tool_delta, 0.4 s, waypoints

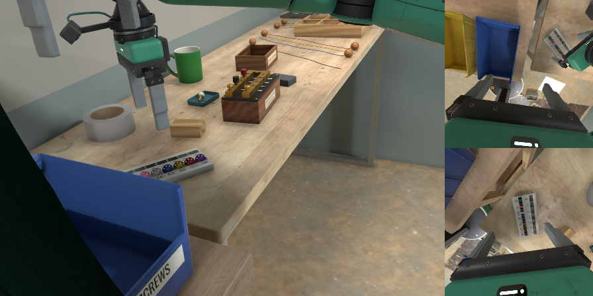R -144 246 630, 1 100 -1, -45 2 89, 110. L -143 74 434, 0 100 0, 48 0 88, 110. Camera 389, -4 46 89, 100 10 0

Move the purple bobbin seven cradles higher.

done
